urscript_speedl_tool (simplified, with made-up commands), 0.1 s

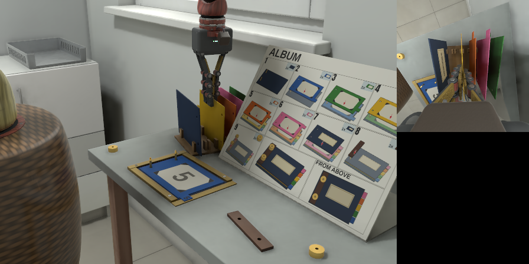R 32 327 1075, 0 100 0, 94 0 35, 1. Base. Camera 452, 0 37 93, 100 0 0

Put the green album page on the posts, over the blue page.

speedl(in_tool([0.039, -0.008, -0.004, -0.22, -0.04, 0.00]), a=5)
rq_move(255)
set_base([0.000, 0.000, 0.00])
